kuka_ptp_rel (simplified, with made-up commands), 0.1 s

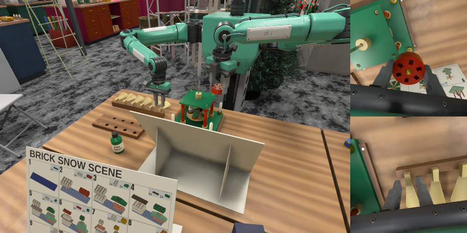R joints 87 47 -95 112 -98 82 58, 543 -203 73, 6 0 -100, 13 -99 1, 28. L joints 113 32 -103 104 109 -86 49, 549 106 242, 0 0 -100, 34 94 0, 54. Torso joints 520. Base. Camera 1243 337 606, -69 -44 -57, -52 85 -3

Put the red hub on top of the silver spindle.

R: PTP_REL {A1 -0.06, A2 0.00, A3 -0.03, A4 -0.01, A5 -0.06, A6 -0.05, A7 0.00}
L: PTP_REL {A1 0.34, A2 -1.72, A3 0.65, A4 -0.21, A5 0.63, A6 -0.31, A7 1.39}
L: GRIP(44.5)
